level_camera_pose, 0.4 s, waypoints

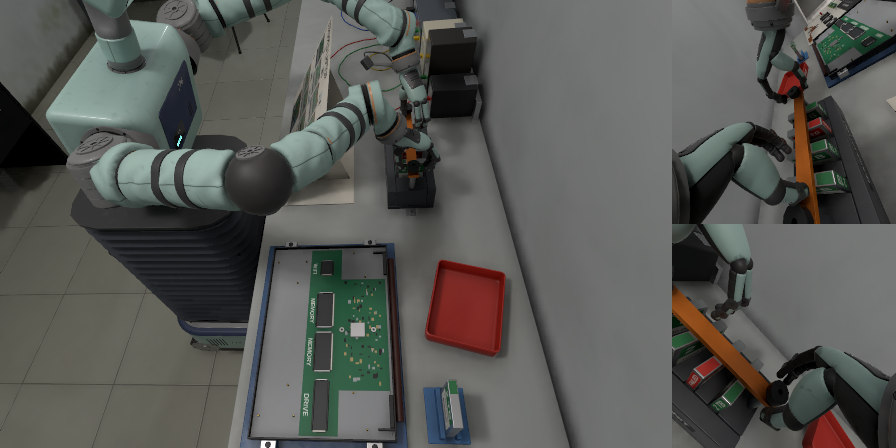R 111 630 594, 0 100 0, 100 0 -3, 40, tips 13 13 104, 20 66 105, 6 66 105. L 123 628 743, 0 100 0, -48 0 88, 40, tips 14 -13 105, 20 -66 105, 5 -65 105. Base. Camera 743, -8 81 58, 100 9 0
R528657399500600500600500497040t500500500i500500500m500500500 L531657436500600500452500588040t500500500i500500500m500500500 B500500500

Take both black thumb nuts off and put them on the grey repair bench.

Rt500501500m499500500 L528657446500600500452500588039t498499500
